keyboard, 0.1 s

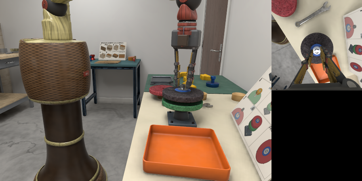R 173 166 693, 0 100 0, 87 0 -48, 28. Camera 324, 0 28 96, 100 0 0

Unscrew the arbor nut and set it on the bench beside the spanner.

> r1 e11
